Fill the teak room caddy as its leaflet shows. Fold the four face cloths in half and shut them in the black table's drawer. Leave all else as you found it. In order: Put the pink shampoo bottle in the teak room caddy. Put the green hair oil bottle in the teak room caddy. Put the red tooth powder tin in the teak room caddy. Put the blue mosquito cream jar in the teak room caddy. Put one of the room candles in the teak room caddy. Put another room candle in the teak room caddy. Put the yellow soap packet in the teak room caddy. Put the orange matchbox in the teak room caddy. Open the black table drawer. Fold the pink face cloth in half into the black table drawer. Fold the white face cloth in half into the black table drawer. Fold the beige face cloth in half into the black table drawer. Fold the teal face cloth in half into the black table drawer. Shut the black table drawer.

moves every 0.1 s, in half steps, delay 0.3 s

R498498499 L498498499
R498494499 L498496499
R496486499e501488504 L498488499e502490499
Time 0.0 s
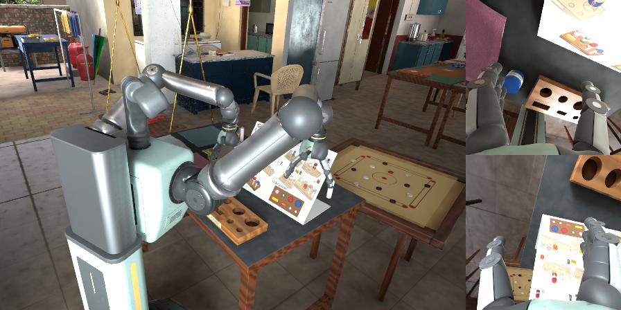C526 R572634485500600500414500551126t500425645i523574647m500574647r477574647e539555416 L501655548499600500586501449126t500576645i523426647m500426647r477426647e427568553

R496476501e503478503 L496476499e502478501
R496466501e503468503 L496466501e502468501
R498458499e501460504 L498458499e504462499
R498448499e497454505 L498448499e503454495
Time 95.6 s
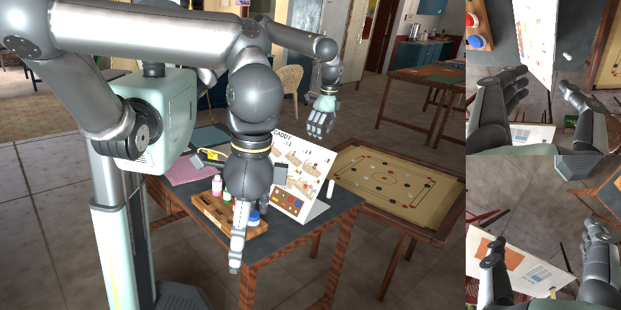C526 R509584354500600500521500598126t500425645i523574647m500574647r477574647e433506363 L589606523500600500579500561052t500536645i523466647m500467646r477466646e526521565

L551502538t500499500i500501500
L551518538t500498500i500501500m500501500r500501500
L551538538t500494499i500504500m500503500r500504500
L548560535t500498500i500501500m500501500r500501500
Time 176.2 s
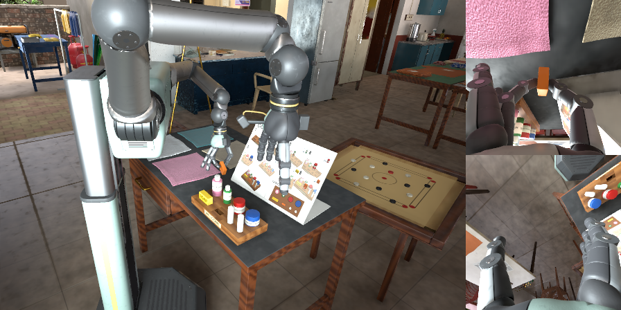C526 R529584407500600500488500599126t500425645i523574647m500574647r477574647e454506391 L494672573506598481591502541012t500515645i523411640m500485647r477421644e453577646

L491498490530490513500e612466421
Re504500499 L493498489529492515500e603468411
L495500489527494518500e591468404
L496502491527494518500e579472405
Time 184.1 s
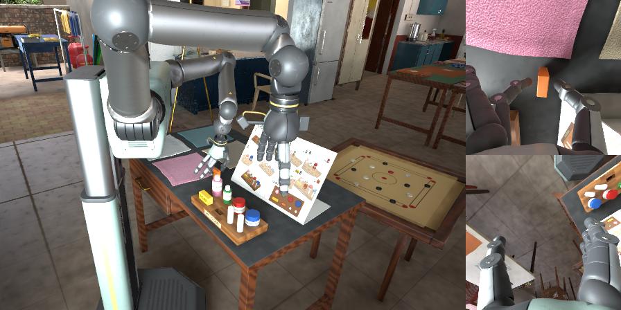C526 R529585407500600500488500599126t500425645i523574647m500574647r477574647e454507391 L488677567494600507580500560036t500527645i523398629m500474647r477397629e487566625

hold
hold
hold
Lt500497500m500503500
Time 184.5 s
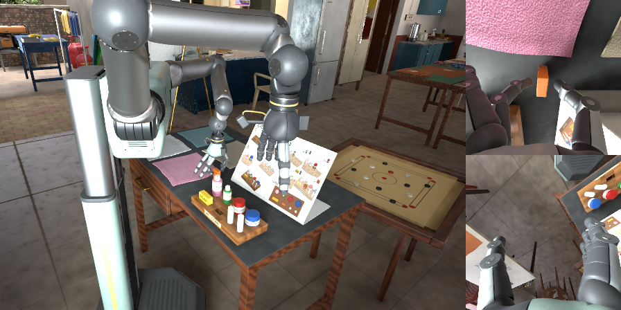C526 R529584407500600500488500599126t500425645i523574647m500574647r477574647e454506391 L488677567500600500580500560036t500527645i523398629m500474647r477397629e482568631

Lt500494500m500506500
hold
Lt500494500m500506500
Lt500494500m500506500
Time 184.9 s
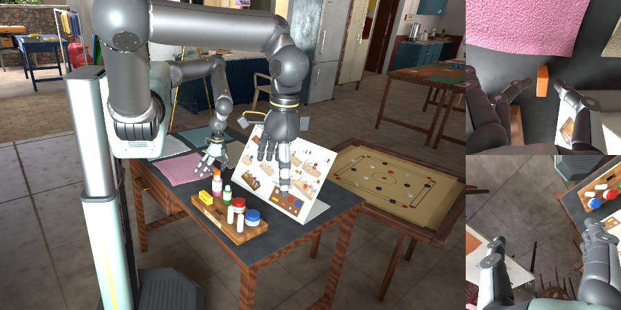C526 R529585407500600500488500599126t500425645i523574647m500574647r477574647e454506391 L488677567500600501580500560035t500527645i523398629m500474647r477397629e482568631

Lt500494500m500506500
Lt500494500m500506500
Lt500494500m500506500
Lt500498499m500504498
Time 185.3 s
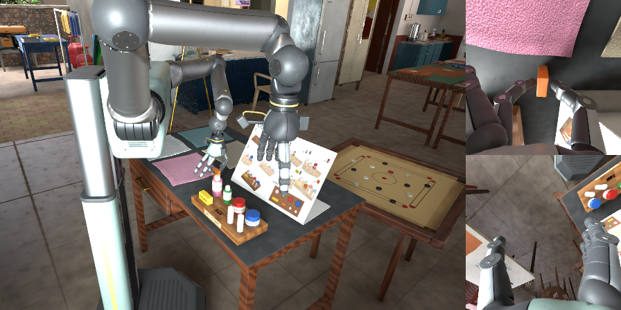C526 R529585407500600500488500599126t500425645i523574647m500574647r477574647e454506391 L488677567500600501580500560019t500519645i523398629m500482647r477397629e482568631

Lt500496498i500502502m500509496r500501501
Lt500493497i500506505m500514494r500505504
Lt500491496m500514494r500508506
Lt500491496i500506505r500506505
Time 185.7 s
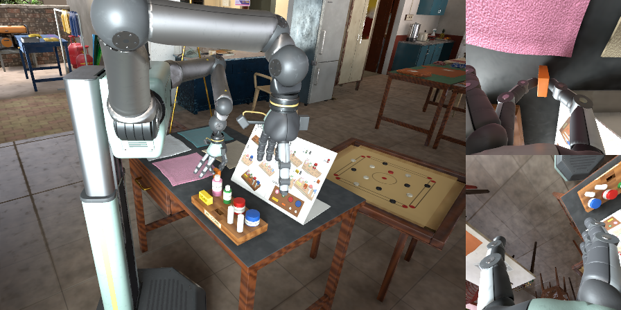C526 R529585407500600500488500599126t500425645i523574647m500574647r477574647e454506391 L488677567500600501580500560014t500516646i523398629m500484648r477397629e482568631

Li500506505r500506505
Li500507505r500507505
hold
Li500504503r500505503
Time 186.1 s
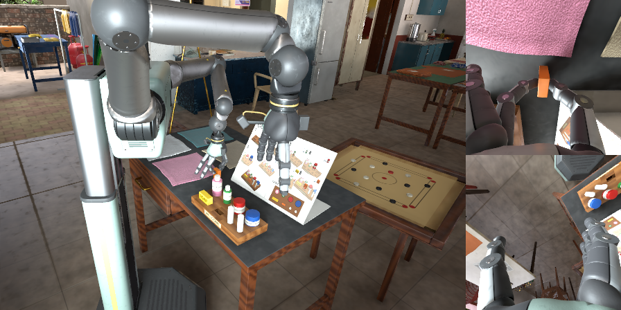C526 R529585407500600500488500599126t500425645i523574647m500574647r477574647e454506391 L488677567500600501580500560012t500515645i523404635m500486647r477404635e482568631

L498496501i500505503r500505503
L502482501r500506503
L506464500i500502501r500505503
L509446496i500502501r500504502
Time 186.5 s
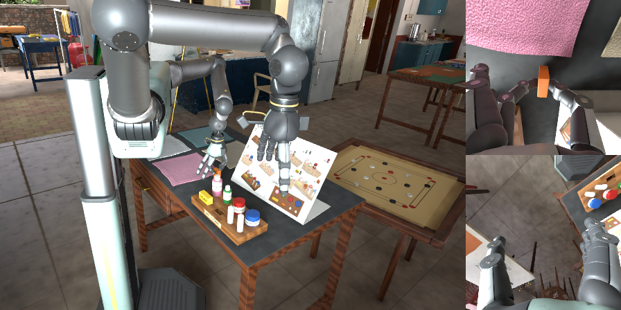C526 R529585407500600500488500599126t500425645i523574647m500574647r477574647e454506391 L488677567500600501580500560012t500515645i523410639m500486647r477412640e482568631

L512436491i500503501r500504502
L514434484
L518434475498498501500i500503501m500514494r500503501
L518436466i500504502e514452476
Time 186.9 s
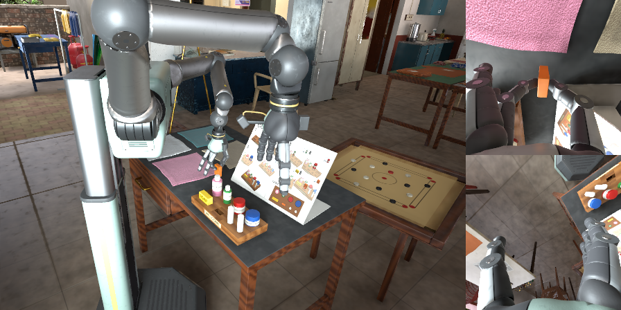C526 R529584407500600500488500599126t500425645i523574647m500574647r477574647e454506391 L490670567500600500580500560012t500515645i523414642m500486647r477417643e481564631

L517440462i500505502r500502501
L516448459
L515456455
L511460446
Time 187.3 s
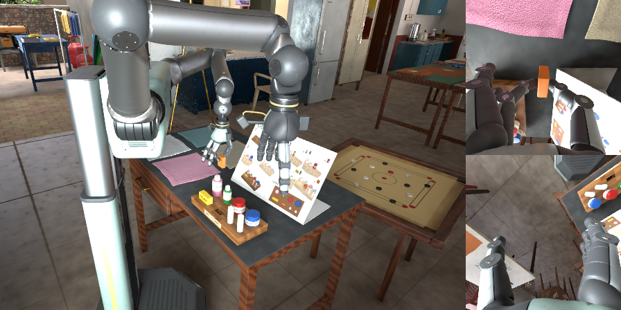C526 R529585407500600500488500599126t500425645i523574647m500574647r477574647e454506391 L494654561500600500580500560012t500515645i523420644m500486647r477421645e483552626

L505466439
L501472434
L498478430e537472437
L496486429
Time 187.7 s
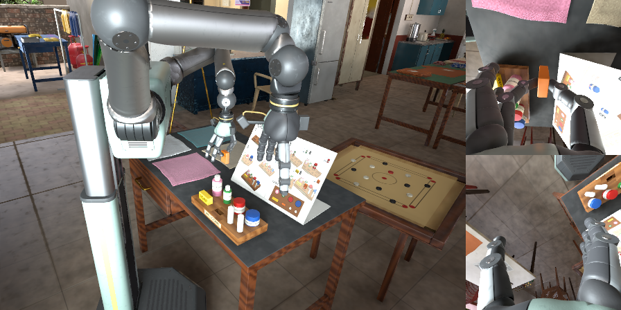C526 R529585407500600500488500599126t500425645i523574647m500574647r477574647e454506391 L497645552500600500580500561012t500515645i523423645m500486647r477422645e488546619

L494492429
L490498428
L488502429
L487502427
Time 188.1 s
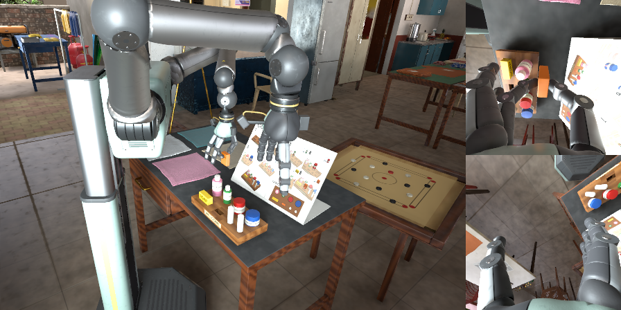C526 R529584407500600500488500599126t500425645i523574647m500574647r477574647e454506391 L498641536500600500580500561012t500515645i523423645m500486647r477422645e497541604

L487502427
L486504429
L487504435e513500431
L490506438
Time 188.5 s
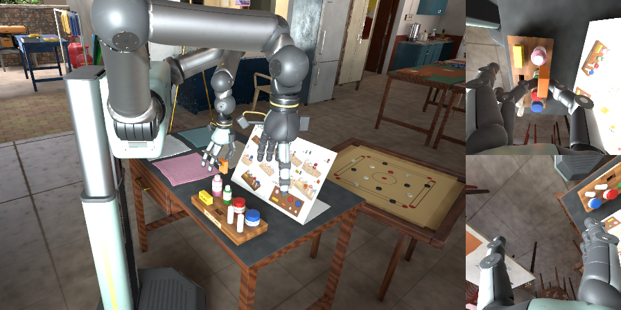C526 R529585407500600500488500599126t500425645i523574647m500574647r477574647e454506391 L496641520500600500580500561012t500515645i523423645m500486647r477422645e504541588

L492512444
L495530448
L498546451
L499558465
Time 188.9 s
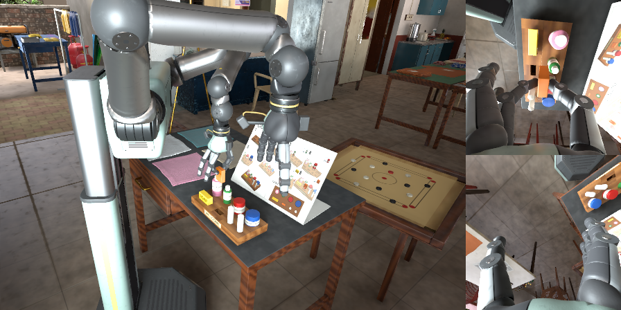C526 R529585407500600500488500599126t500425645i523574647m500574647r477574647e454506391 L493642503500600500580500561012t500515645i523423645m500486647r477422645e508542568

L499564480
L500560492498500499500
L498554499
L497544503e503526487
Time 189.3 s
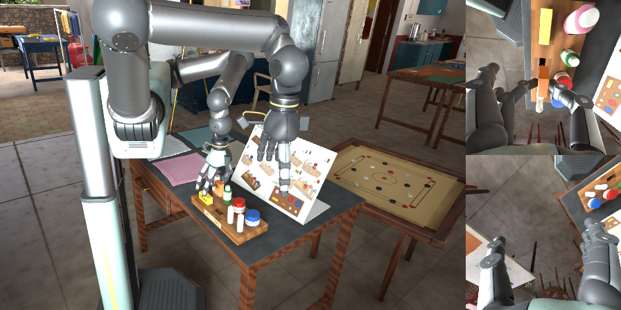C526 R529585406500600500488500599126t500425645i523574647m500574647r477574647e454506391 L493653494500600500580500561012t500515645i523423645m500486647r477422645e510551558

L498532501
L500516500
hold
L497498503
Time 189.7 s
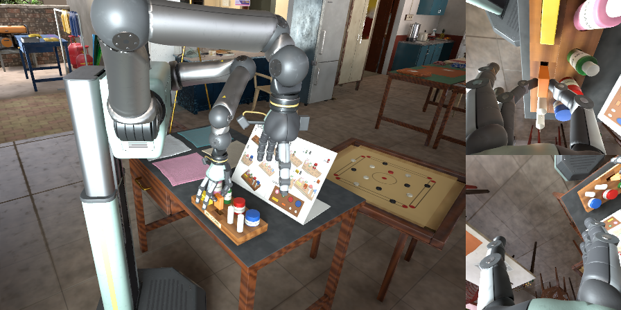C526 R529585407500600500488500599126t500425645i523574647m500574647r477574647e454506391 L493665493500600500580500561012t500515645i523423645m500486647r477422645e511558555

hold
hold
hold
L499500502
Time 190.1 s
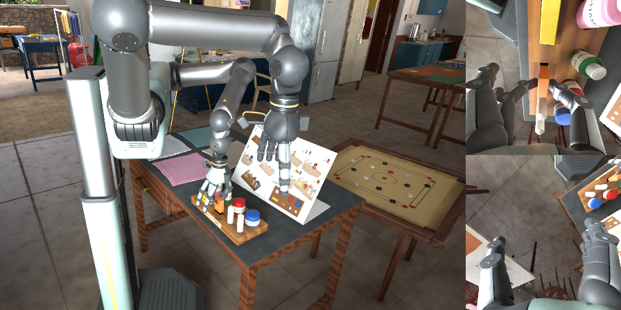C526 R529585407500600500488500599126t500425645i523574647m500574647r477574647e454506391 L493666493500600500580500561012t500515645i523423645m500486647r477422645e512558555

L499502502
L499506502
L499508502
L499508502
L499508502
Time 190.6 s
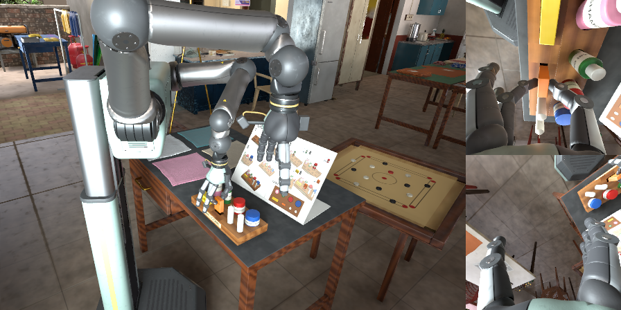C526 R529585407500600500488500599126t500425645i523574647m500574647r477574647e454506391 L493667493500600499580500561012t500515645i523423645m500486647r477422645e512559555

L499508502
L498506501
L498506501
L498508501
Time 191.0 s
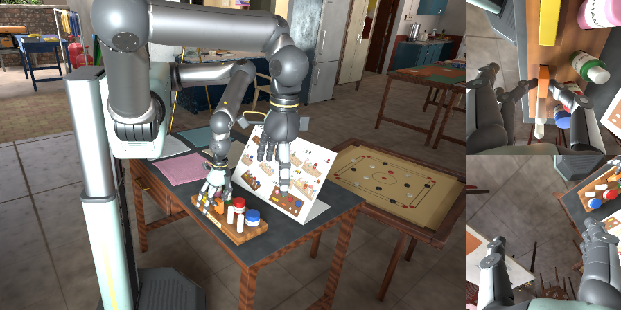C526 R529585407500600500488500599126t500425645i523574647m500574647r477574647e454506391 L494668493500600499580500561012t500515645i523423645m500486647r477422645e512560555

L499508502
L499508502
L499508502
L499508502
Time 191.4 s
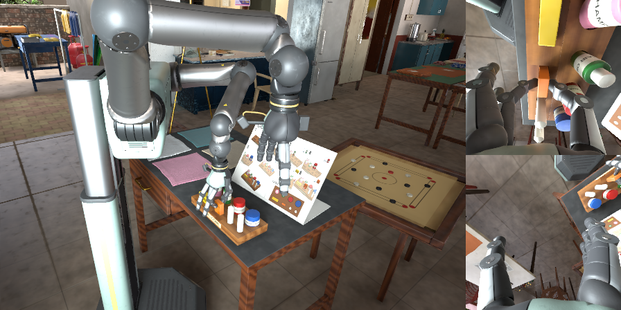C526 R529585407500600500488500599126t500425645i523574647m500574647r477574647e454506391 L494671493500600499580500561012t500515645i523423645m500486647r477422645e512561555

L499508502
L496506501
L496506501
L498508501
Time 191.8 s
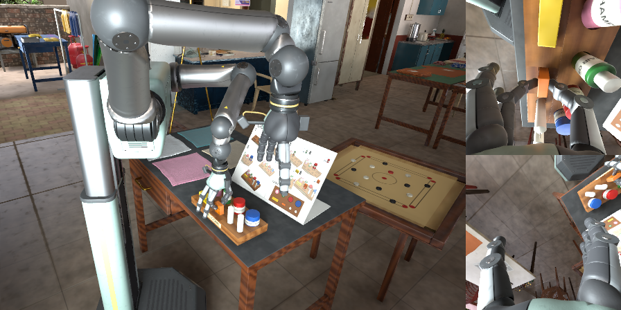C526 R529585407500600500488500599126t500425645i523574647m500574647r477574647e454506391 L494673493500600500580500561012t500515645i523423645m500486647r477422645e512563554

L498506501
L499498502
hold
hold
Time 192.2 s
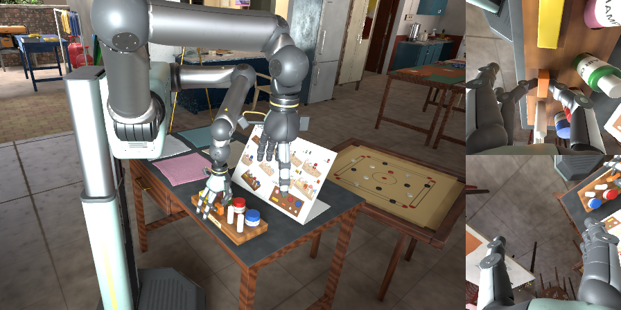C526 R529585407500600500488500599126t500425645i523574647m500574647r477574647e454506391 L494674493500600499580500561012t500515644i523423645m500486646r477422645e512564554

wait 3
Lt500493498m500512496
Lt500497499m500505498
Lt500501500m500500499
Lm500499500
Lt500501500
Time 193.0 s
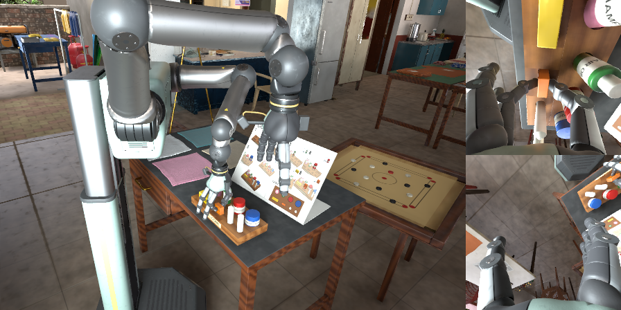C526 R529585407500600500488500599126t500425645i523574647m500574647r477574647e454506391 L494674493500600499580500561014t500517645i523423645m500484647r477422645e512564554

Lt500501500m500499500
Lt500502500m500498500
Lt500507500i500494497m500494500r500494497
Lt500508500i500487493m500493500r500486492
Lt500506500i500486492r500483490
Li500484490r500487491
Li500487491r500489492
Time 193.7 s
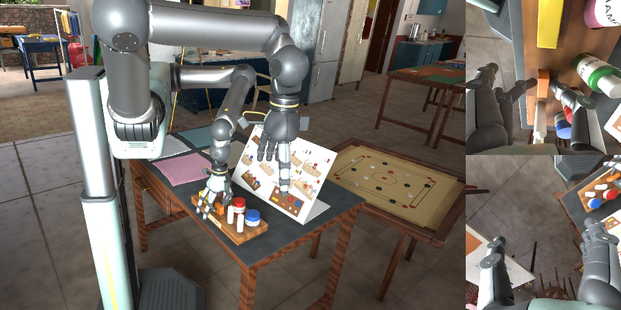C526 R529585407500600500488500599126t500425645i523574647m500574647r477574647e454506391 L494674493500600499580500561025t500522645i523417642m500479647r477416642e512564554

Lt500501500i500490493r500492494
hold
Lr500498498
Li500499499
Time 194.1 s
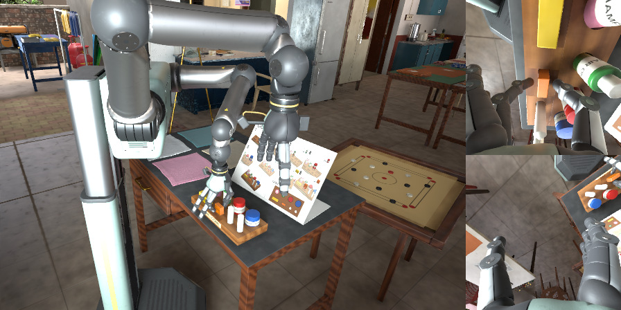C526 R529585407500600500488500599126t500425645i523574647m500574647r477574647e454506391 L494674493500600499580500561031t500525645i523401633m500476647r477401632e512564554

Lr500498498
Lr500497497
L498484501
L498464501
L497444503
L497430503
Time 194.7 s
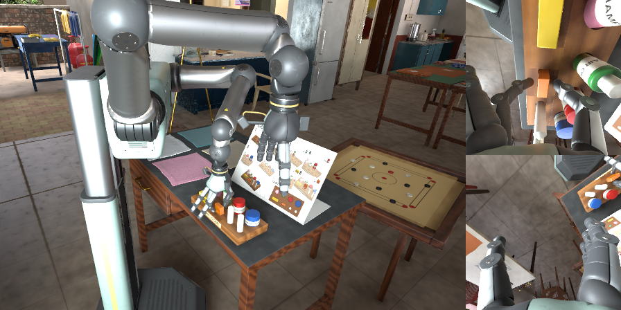C526 R529585407500600500488500599126t500425645i523574647m500574647r477574647e454506391 L494674493500600499580500561031t500525645i523398629m500476647r477400631e512564554

L498424501
L499426502
L497430503
L498436501e488456509
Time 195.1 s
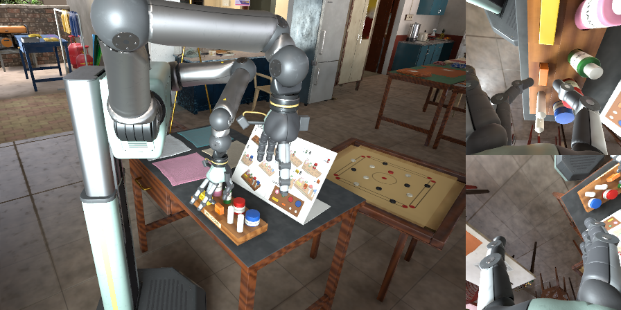C526 R529585407500600500488500599126t500425645i523574647m500574647r477574647e454506391 L494661493500600499580500561031t500525645i523397629m500476647r477400631e511554557

L498448501
L498462501
L499480502
L499492502
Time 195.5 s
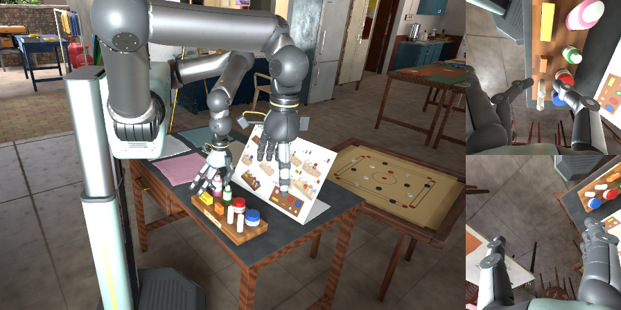C526 R529585407500600500488500599126t500425645i523574647m500574647r477574647e454507391 L494647493500600499580500561031t500525645i523397629m500476647r477400631e509545560

hold
hold
hold
B498501501
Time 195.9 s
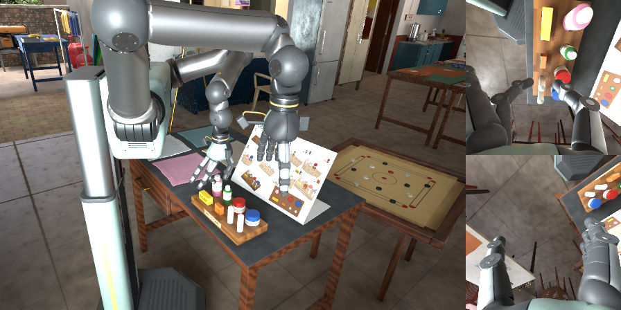C526 R529585407500600500488500599126t500425645i523574647m500574647r477574647e454507391 L494643493500600500580500561031t500525645i523397629m500476647r477400631e508544561

B492503504
B485505507
B479507511
B473509514
B466512517
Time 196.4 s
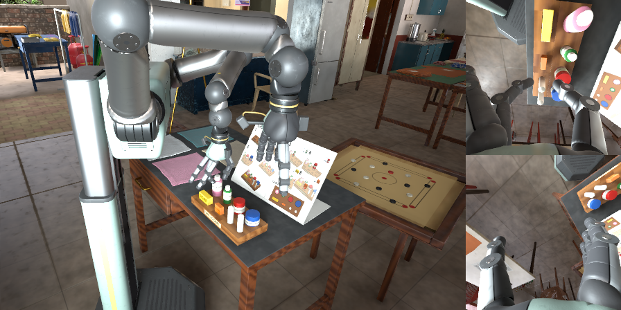C526 R528585408500600500488499599126t500425645i523574647m500574647r477574647e453506392 L492643494500600500579500561031t500525645i523397629m500476647r477400631e507544561

B460514519
B456515522
B451516524
B446518527
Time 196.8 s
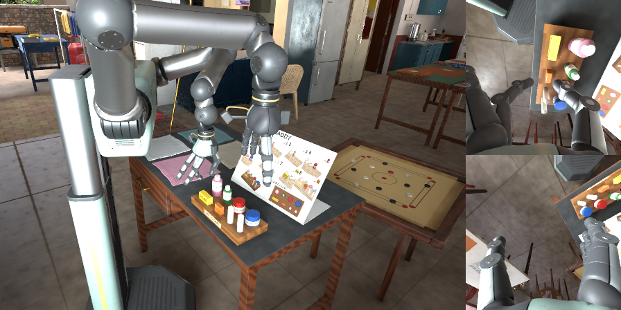C526 R517585418500600500482500598126t500425645i523574647m500574647r477574647e442507397 L476643502500600500576500565031t500525645i523397629m500476647r477400631e486543570

B443519529
B439520531
B437520531
B434521533
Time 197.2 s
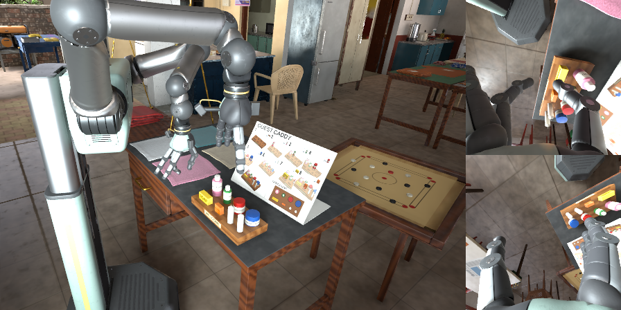C526 R502585429500600500475500597126t500425645i523574647m500574647r477574647e431507403 L456643510500600500571500570031t500525645i523397629m500476647r477400631e465544578

B432522534
B432522534
B432522534
B432522534
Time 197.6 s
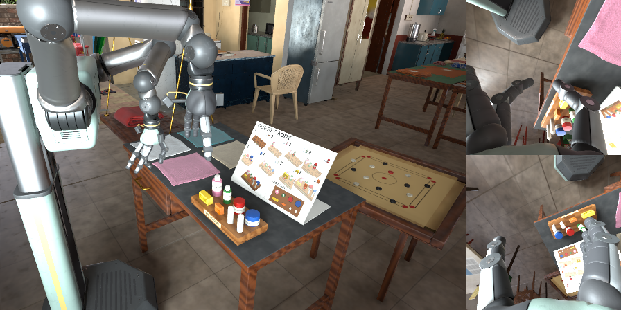C526 R477585445500600500465500594126t500425645i523574647m500574647r477574647e407507412 L422643521500600500563500578031t500525645i523397629m500476647r477400631e419544590

B432522534
B435521533
B437521531
B440520530
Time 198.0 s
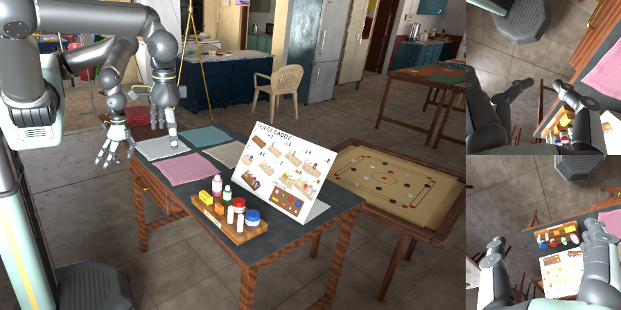C526 R451585458500600500455500589126t500425645i523574647m500574647r477574647e386507418 L389643527500600500554500584031t500525645i523397629m500476647r477400631e379544595

B443519529
B448517526
B452516524
B456515522
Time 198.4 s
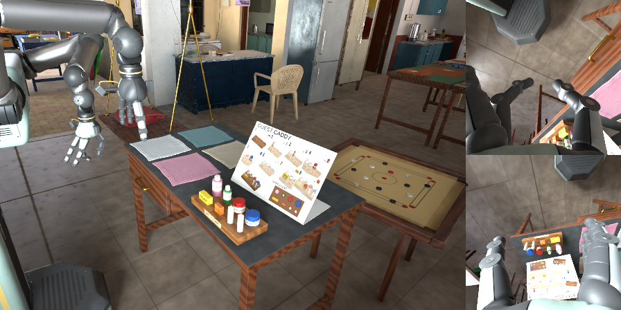C526 R427584467500600500447500585126t500425645i523574647m500574647r477574647e367507421 L359643530500600500546500589031t500525645i523397629m500476647r477400631e344544597

B462513519
B469511516
B474509513
B480507510
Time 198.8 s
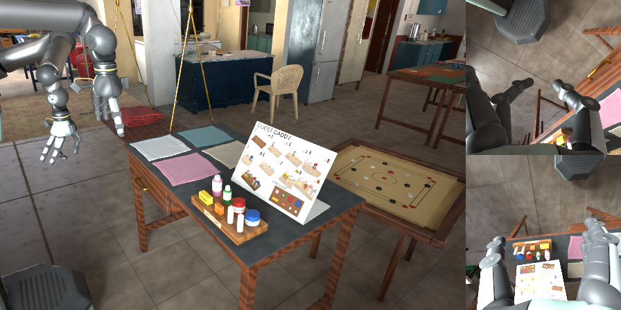C526 R410584471500600500442500581126t500425645i523574647m500574647r477574647e352507422 L337643530500600500540500592031t500525645i523397629m500476647r477400631e318544596

B487504506
B494502503
hold
hold
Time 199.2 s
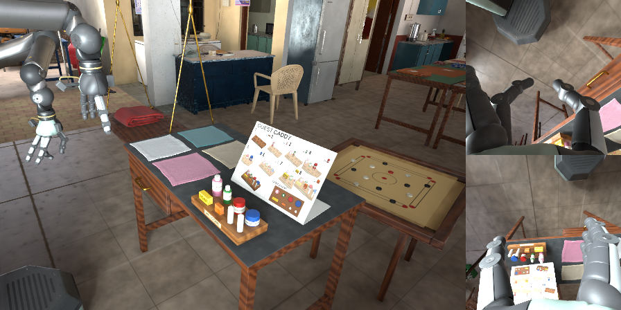C526 R402584473500600500439500579126t500425645i523574647m500574647r477574647e347507422 L328643530500600500537500593031t500525645i523397629m500476647r477400631e307544595

hold
hold
hold
hold
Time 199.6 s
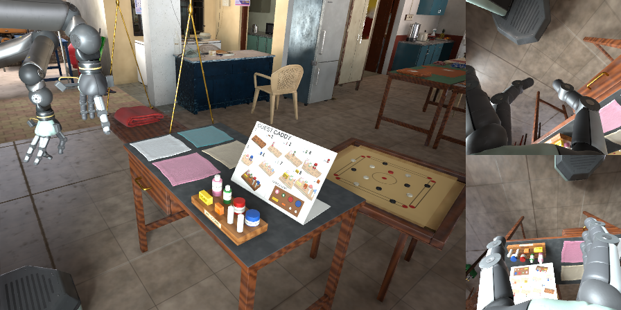C526 R402585474500600500439500579126t500425645i523574647m500574647r477574647e345507422 L327643530500600500537500593031t500525645i523397629m500476647r477400631e305544595

hold
hold
hold
R498500501
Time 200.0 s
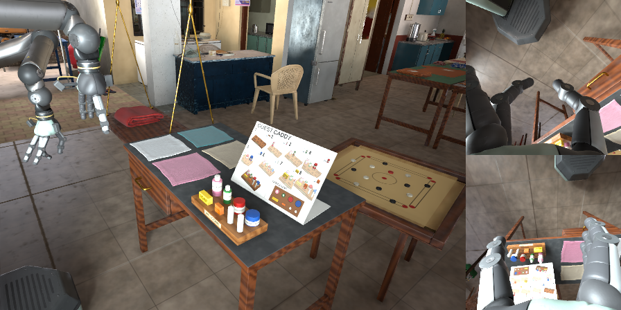C526 R401584473500600500439500579126t500425645i523574647m500574647r477574647e345506422 L327643530500600500537500593031t500525645i523397629m500476647r477400631e305544595

R500508500
R504520499502502499500
R510534499
R515546502502504499500
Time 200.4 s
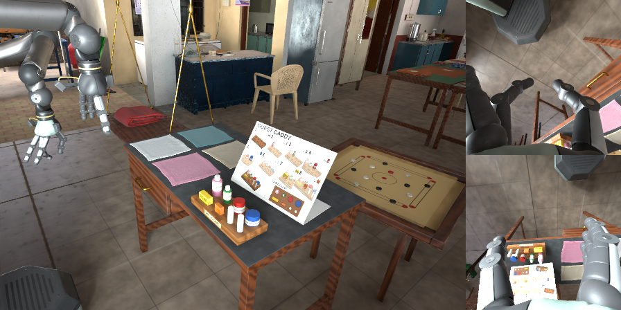C526 R402585474500600500439500579126t500425645i523574647m500574647r477574647e345507422 L327643530500600500537500593031t500525645i523397629m500476647r477400631e305544595

R518556504504506499500e527526493
R518566504506506498500e528532489
R516580506508508498500e533540483
R515588509510510497500e537546482
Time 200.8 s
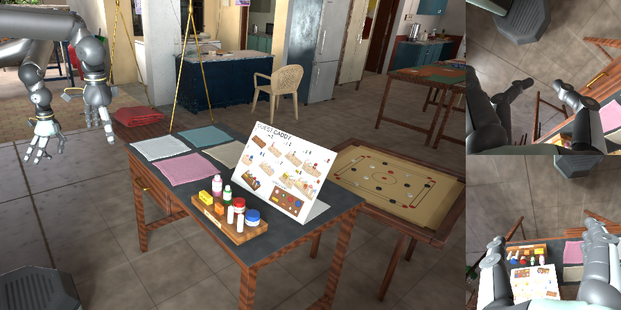C526 R405594474500600502441498581126t500425645i523574647m500574647r477574647e349510420 L327643530500600500537500593031t500525645i523397629m500476647r477400631e305544595

R513598511512512499500e538554478
R508602514516514500500e537562474
R505602517521516501500e531568469
R501598518524518504500e526574466
